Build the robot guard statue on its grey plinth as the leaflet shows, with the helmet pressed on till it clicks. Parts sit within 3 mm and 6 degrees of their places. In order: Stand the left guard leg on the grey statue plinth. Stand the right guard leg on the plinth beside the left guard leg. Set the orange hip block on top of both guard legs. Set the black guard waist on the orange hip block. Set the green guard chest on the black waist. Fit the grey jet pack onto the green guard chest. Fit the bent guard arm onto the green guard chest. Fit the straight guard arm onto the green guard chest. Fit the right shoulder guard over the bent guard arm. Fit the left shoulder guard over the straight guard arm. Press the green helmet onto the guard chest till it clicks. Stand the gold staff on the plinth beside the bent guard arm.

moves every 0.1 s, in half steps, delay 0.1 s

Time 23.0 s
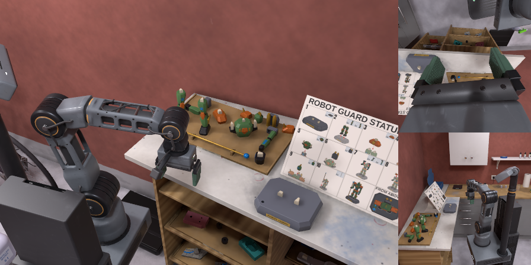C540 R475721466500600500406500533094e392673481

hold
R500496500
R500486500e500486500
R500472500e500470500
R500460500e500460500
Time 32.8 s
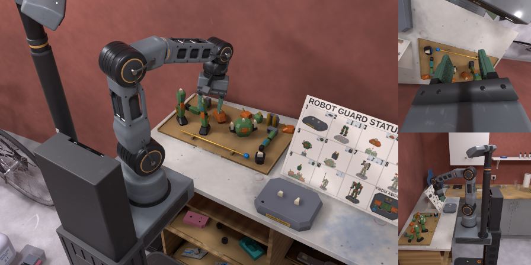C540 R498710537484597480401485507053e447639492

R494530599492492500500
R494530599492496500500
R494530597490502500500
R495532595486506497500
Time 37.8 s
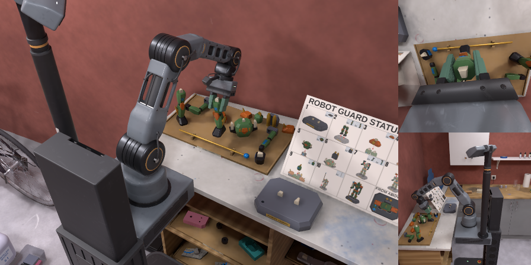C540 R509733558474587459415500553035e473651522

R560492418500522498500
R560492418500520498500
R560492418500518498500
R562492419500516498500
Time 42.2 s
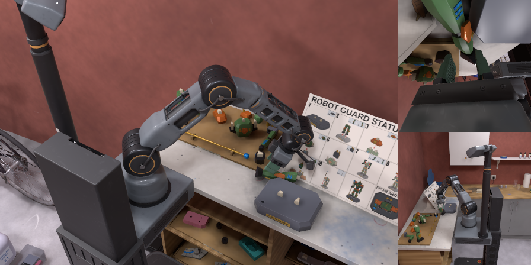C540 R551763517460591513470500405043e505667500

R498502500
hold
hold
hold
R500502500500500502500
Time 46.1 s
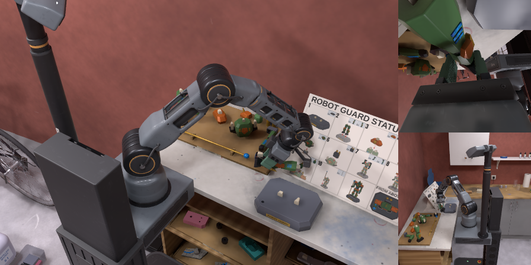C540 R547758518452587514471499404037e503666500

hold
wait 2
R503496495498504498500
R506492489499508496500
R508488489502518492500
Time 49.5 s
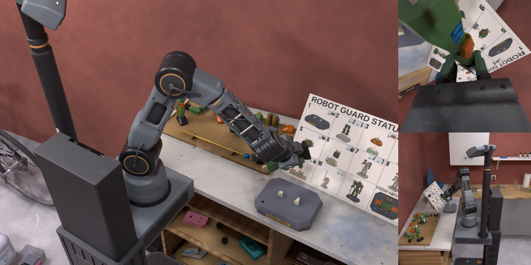C540 R568734500557564552486445582037e478646484

R505492497541536517500
R505490495541534517500
R506490493541534517500
R506490493541534517500
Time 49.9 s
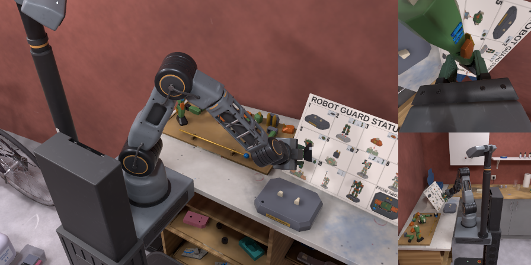C540 R570732499564554555514422561037e478647483

R506490493541534517500
R506488493543534517500
R506490491544534515500
R506490489544532515500
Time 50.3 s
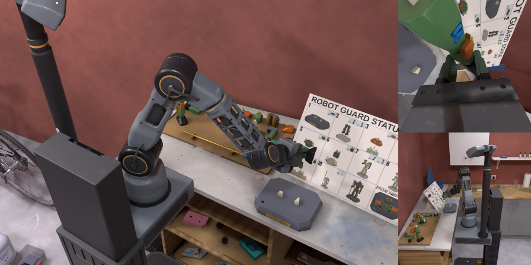C540 R571729497571545554536411526037e478647483

R507492487544532515500
R507492485544532513500
R506494483544532513500
R506496483544532515500
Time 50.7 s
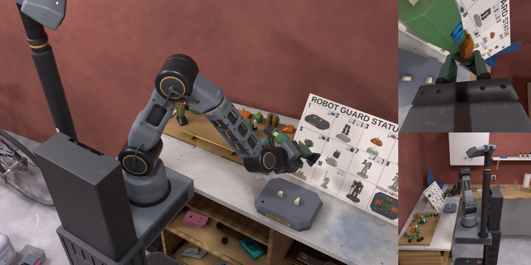C540 R572728494579535550548413485037e479647482

R504498480544532515500
R502502480544532515500
R500506480546532516500
R500510480544532515500
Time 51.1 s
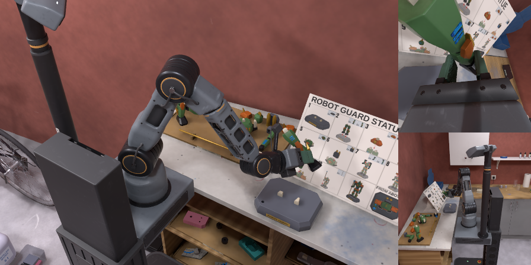C540 R573728489586529541549432446037e479647481

R498514481541532517500
R493520482543534517500
R489526483543534519500
R489532483543534519500
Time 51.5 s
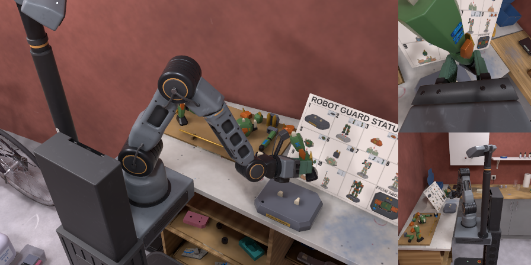C540 R572732485591530528539461416037e481648482

R487536483541532521500
R483542484538532522500
R480544486534530521500
R482544488527526518500
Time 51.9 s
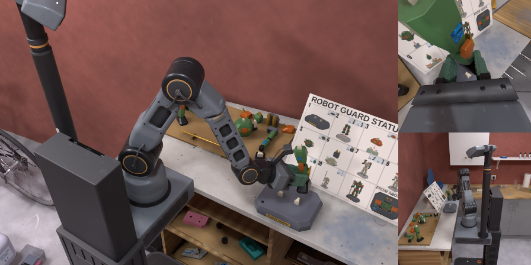C540 R569742481591537517520494402037e483649482

R486538491521520515500
R491530494514514509500
R494522499507508506500
R498510500504502503500
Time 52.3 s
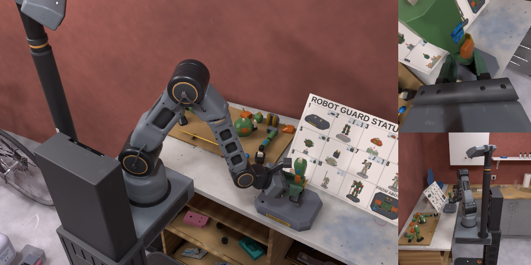C540 R567749480590543511509507401037e487651482

R498502500
hold
hold
hold
R500500500
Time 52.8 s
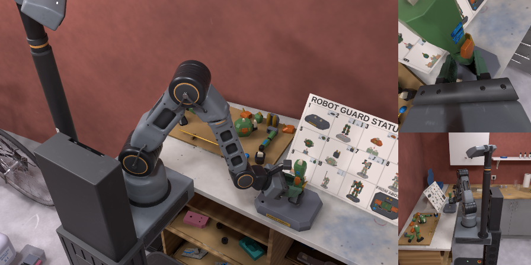C540 R567749480589543512509507401037e487651481

R502504500
R504508503
R504508503
R504508501
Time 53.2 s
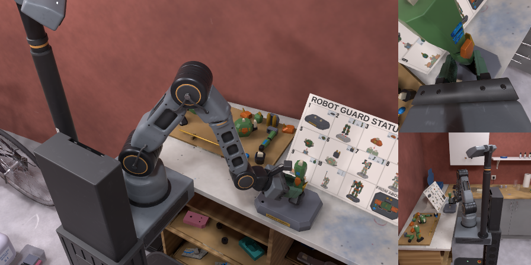C540 R567751480589543512509507401037e488652481

R504508501
R502508500
R502506500
R502508500
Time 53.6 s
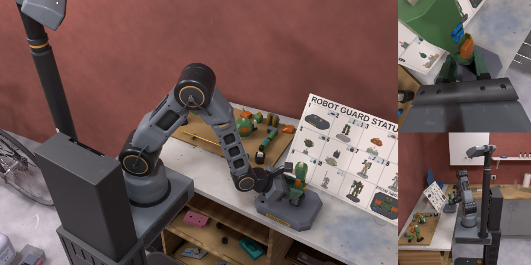C540 R568752480589543512509507401037e490654481

R500510500
R498510502
R498510500
R500510500
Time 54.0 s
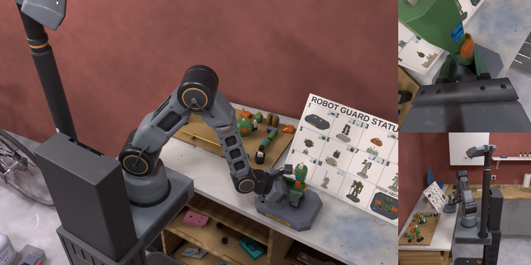C540 R568755480589543512509507401037e492655481

R500510500
R500510500
R500512500
R500508500
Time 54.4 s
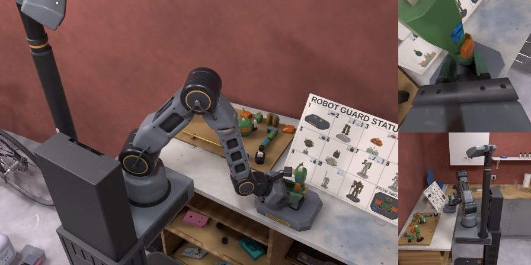C540 R568757480589543512510507401037e494657480

hold
hold
R500502500500500502516
hold
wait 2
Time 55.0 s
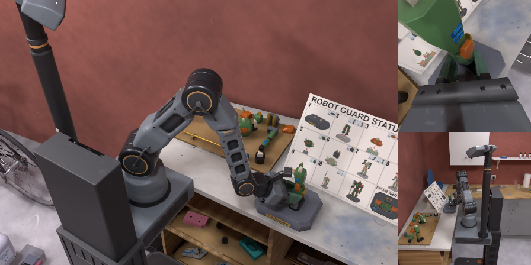C540 R568758480589543512510507401045e495657480

hold
hold
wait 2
R490496498500502500500
R480490496
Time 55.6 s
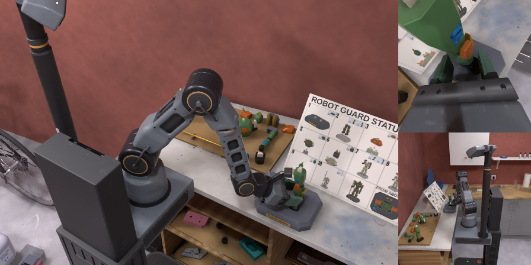C540 R568758480589544512509507401053e494657480

R469482492500504498500
R461478490502504498500
R468474506503498496500
R480470527502488492500
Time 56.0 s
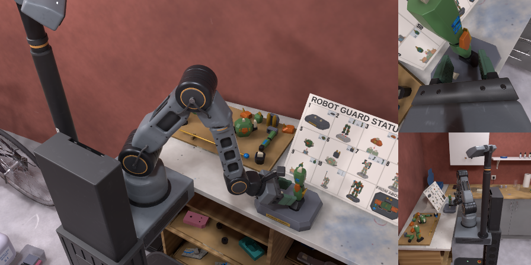C540 R561754479590543510507508401053e488652480

R489468551502480490500
R490466567502474488503
R487464581503466486500
R481466592502460488500
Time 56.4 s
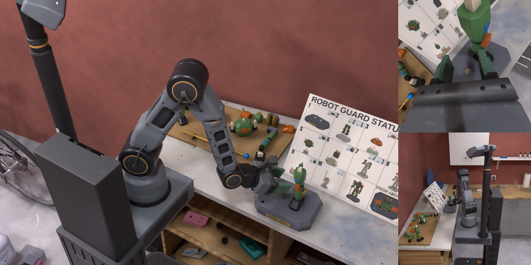C540 R558747491590535525524508403053e484650484

R473472599502456492500
R464478603499454496500
R456482605496450499500
R448490604494448501500
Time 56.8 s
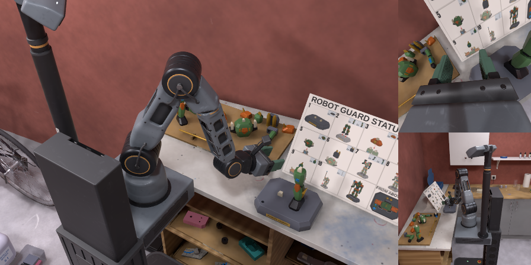C540 R551741513579531553554506416056e480647489

R439498598489448504500
R430504592485448505500
R426506583479448504500
R423510574473448503500
